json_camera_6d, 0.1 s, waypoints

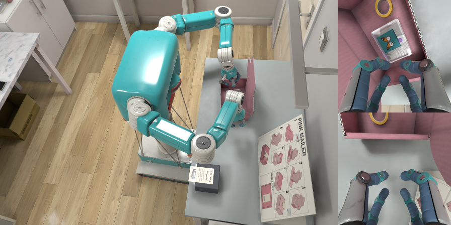R 341 47 1388, 25 50 83, 64 56 -53, 34, tips 0 -24 123, 23 0 123, 0 24 123, -24 0 123. L 344 -164 1519, 32 56 77, -92 36 12, 28, tips 0 21 121, 20 0 121, 0 -20 121, -19 0 121. Base. Camera 2160, -12 -52 -85
{"right": {"position": [0.341, 0.047, 1.388], "rotation": [0.728, -0.661, 0.179, 0.636, 0.556, -0.535], "gripper": 0.034, "thumb": [0.000, -0.024, 0.123], "index": [0.023, 0.000, 0.123], "middle": [0.000, 0.024, 0.123], "ring": [-0.024, 0.000, 0.123]}, "left": {"position": [0.344, -0.164, 1.519], "rotation": [0.212, 0.746, -0.631, -0.925, 0.362, 0.118], "gripper": 0.028, "thumb": [0.000, 0.021, 0.121], "index": [0.020, 0.000, 0.121], "middle": [0.000, -0.020, 0.121], "ring": [-0.019, 0.000, 0.121]}, "base": [0.000, 0.000, 0.000]}

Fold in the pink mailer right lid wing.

{"right": {"position": [0.341, 0.047, 1.388], "rotation": [0.728, -0.661, 0.179, 0.636, 0.556, -0.535], "gripper": 0.035, "thumb": [0.000, -0.025, 0.123], "index": [0.023, 0.000, 0.123], "middle": [0.000, 0.024, 0.123], "ring": [-0.023, 0.000, 0.123]}, "left": {"position": [0.339, -0.180, 1.530], "rotation": [0.345, 0.670, -0.657, -0.859, 0.508, 0.067], "gripper": 0.023, "thumb": [0.000, 0.017, 0.120], "index": [0.013, 0.000, 0.119], "middle": [0.000, -0.013, 0.119], "ring": [-0.013, 0.000, 0.119]}, "base": [-0.001, 0.000, 0.000]}
